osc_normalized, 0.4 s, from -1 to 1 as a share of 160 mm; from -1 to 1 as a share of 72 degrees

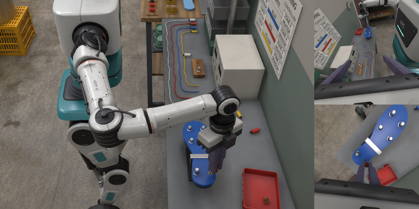R 412 -529 115, 1 -6 -100, 85 52 -2, 14. L 318 175 362, 18 -73 -66, -98 -14 -12, 128. Base. Camera 185 -1132 956, 6 73 -69, 100 -8 0

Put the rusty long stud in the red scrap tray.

[0.307, -0.037, -0.012, -0.196, -0.049, -0.087, 1.00, 0.000, 0.000, 0.000, 0.000, 0.000, 0.000, -1.00, 0.000, 0.000, 0.000]
